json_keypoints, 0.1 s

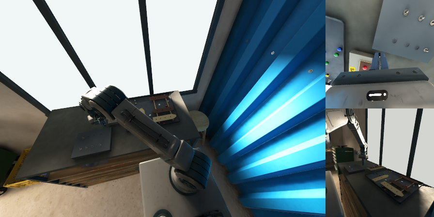R 507 445 84, 0 0 -100, -35 94 0, 4. Base. Camera -2 132 769, 62 -15 -77, -24 -97 0
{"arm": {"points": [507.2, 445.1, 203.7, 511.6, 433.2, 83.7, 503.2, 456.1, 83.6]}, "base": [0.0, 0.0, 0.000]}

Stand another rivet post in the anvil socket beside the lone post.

{"arm": {"points": [489.6, 495.8, 202.9, 493.3, 486.3, 82.9, 486.3, 505.0, 82.9]}}
